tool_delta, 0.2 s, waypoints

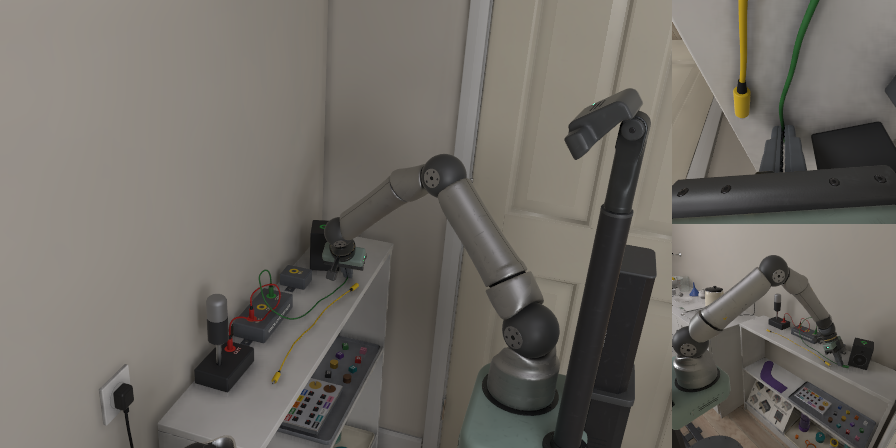R 68 1050 1837, 14 84 53, -96 -1 27, 2. Camera 1069, 1 44 90, 100 -3 0

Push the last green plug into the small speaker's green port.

R499498501502500500524
